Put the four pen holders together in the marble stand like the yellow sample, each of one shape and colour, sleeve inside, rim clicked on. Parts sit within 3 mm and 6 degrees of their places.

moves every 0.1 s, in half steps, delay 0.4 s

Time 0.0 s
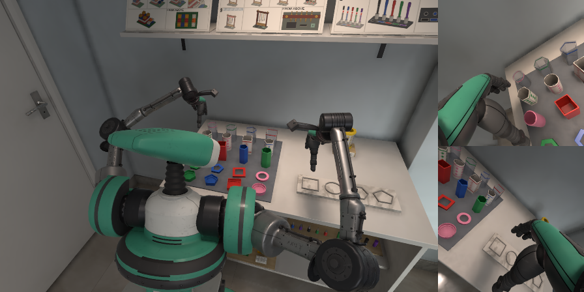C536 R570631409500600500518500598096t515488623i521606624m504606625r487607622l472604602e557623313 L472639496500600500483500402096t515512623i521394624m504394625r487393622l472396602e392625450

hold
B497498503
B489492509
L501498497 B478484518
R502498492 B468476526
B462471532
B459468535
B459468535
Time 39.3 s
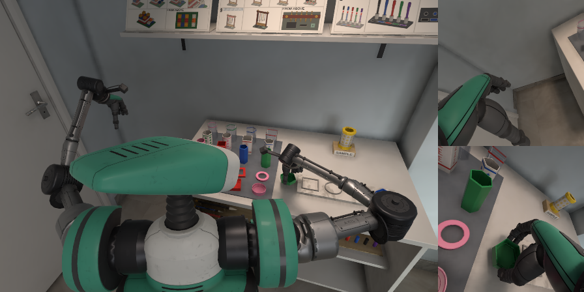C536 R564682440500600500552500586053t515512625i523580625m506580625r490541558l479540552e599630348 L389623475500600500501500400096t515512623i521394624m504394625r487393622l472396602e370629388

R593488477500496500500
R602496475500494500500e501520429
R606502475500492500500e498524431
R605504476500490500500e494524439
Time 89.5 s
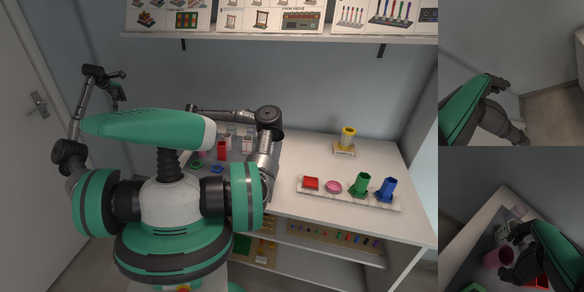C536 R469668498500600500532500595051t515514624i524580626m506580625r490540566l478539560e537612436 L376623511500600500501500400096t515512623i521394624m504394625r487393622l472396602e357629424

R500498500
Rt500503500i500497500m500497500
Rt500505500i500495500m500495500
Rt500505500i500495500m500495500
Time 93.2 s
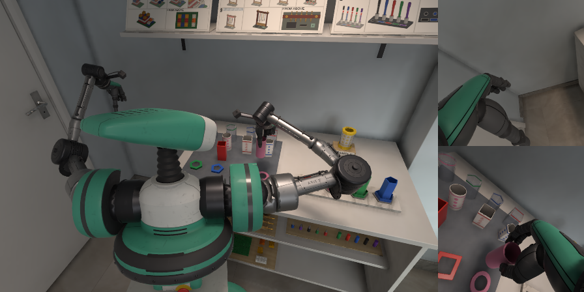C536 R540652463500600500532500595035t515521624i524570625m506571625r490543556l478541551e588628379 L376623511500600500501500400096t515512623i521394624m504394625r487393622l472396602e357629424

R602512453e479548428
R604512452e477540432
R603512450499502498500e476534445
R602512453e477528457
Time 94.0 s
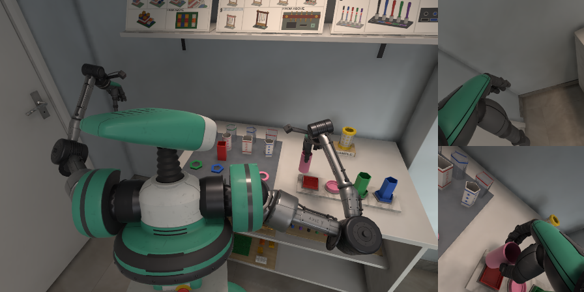C536 R583658442499600500532500595035t515521624i524570625m506571625r490543556l478541551e582649345 L376623510500600500501500400096t515512623i521394624m504394625r487393622l472396602e357629424

R542520479
R518512491500500497500
hold
hold
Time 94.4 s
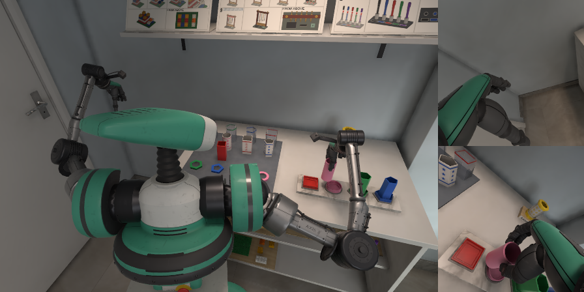C536 R603662432499600500532500595035t515521624i524570625m506571625r490543556l478541551e578653338 L376623510500600500501500400096t515512623i521394624m504394625r487393622l472396602e357628424

hold
hold
hold
hold
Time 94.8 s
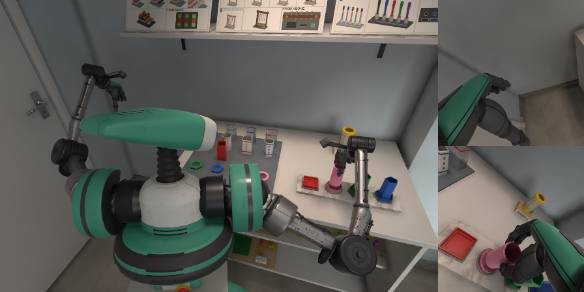C536 R609665429500600500532500595035t515521624i524570625m506571625r490543556l478541551e576655336 L376623510500600500501500400096t515512623i521394624m504394625r487393622l472396602e357629424

R498498501
hold
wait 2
R502504499
R503508498498500501500
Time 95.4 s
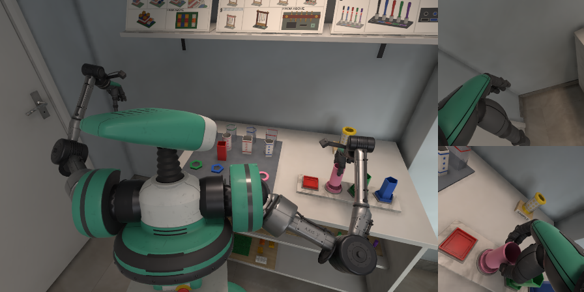C536 R608665429500600500532500595035t515521624i524570625m506571625r490543556l478541551e577654337 L376623510500600500501500400096t515512623i521394624m504394625r487393622l472396602e357629424

R502514499
R500518500
R500520500
R502516499
R502514499
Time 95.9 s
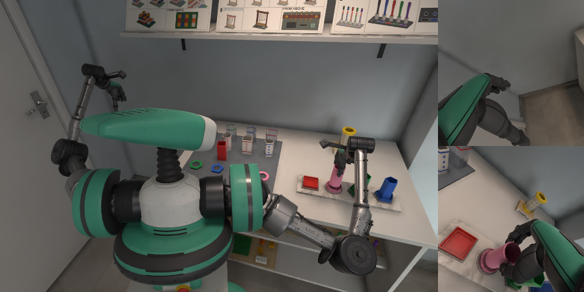C536 R609666429500600499532501595035t515521624i524570625m506571625r490543556l478541551e576654336 L376623510500600500501500400096t515512623i521394624m504394625r487393622l472396602e357629424

R500512500t502519496
R500508500
R500504500
hold
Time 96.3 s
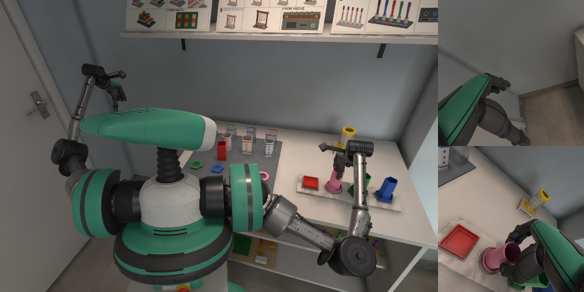C536 R609670429500600499532501595035t515521624i524570625m506571625r490543556l478541551e576655335 L376623510500600500501500400096t515512623i521394624m504394625r487393622l472396602e357629424

hold
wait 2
R500502497
hold
hold
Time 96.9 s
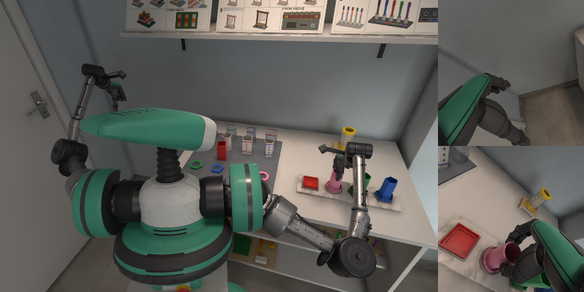C536 R609671429500600499532501595035t515521624i524571625m506571625r490543556l478541551e575655335 L376623510500600500501500400096t515512623i521394624m504394625r487393622l472396602e357629424

R500502500
hold
Rt502514497i499493499m500494499
Rt501505500i500497500m500498500
Rt500499500i500501500m500501500
Rt500499500i500501500
Rt500498500i500502500m500502500
Rt500498500i500502500m500502500
Rt500495500i500506500m500506500r500499501l500499501
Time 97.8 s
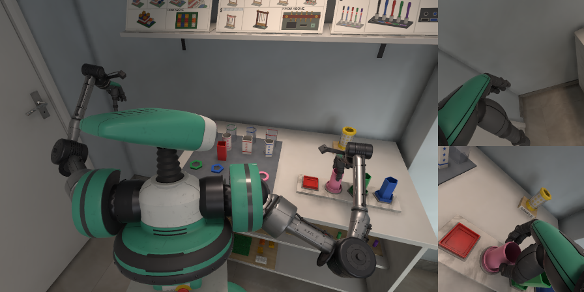C536 R609671429500600499532501595036t516520624i524571626m506571625r490543556l478541551e575655335 L376623510500600500501500400096t515512623i521394624m504394625r487393622l472396602e357629424

Rt500496500r500499502l501498503
Rt500498500r500498506l501498505
Rr500499504
R500496500r500499506
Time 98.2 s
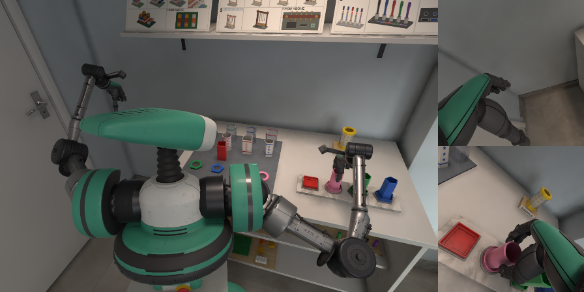C536 R609672429500600499532501595041t515518624i524574626m506574625r490543556l478541551e575655334 L376623510500600500501500400096t515512623i521394624m504394625r487393622l472396602e357629424

R494484502r500499505l500500502e503502508
R483470508e507500512
R458466521l500500502e512490516
R433472533500498500500t500498500i499503500m500503500r500500501e514486519
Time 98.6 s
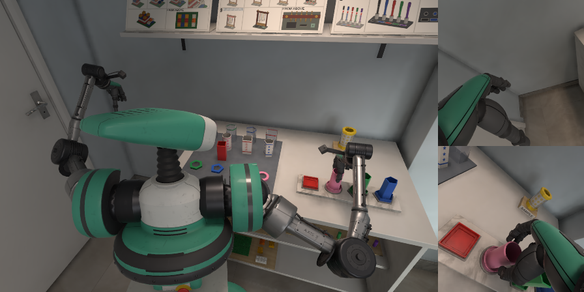C536 R609672429500600499532501595049t515515624i524578626m506579625r490541561l479539556e575655334 L376623510500600500501500400096t515512623i521394624m504394625r487393622l472396602e357629424

R413482544r500500501l500500502e517484525
R403488548500498500500e518486527
R402492549500496500500i500501500e521480534
R402496549501496502500t500499500e522478539
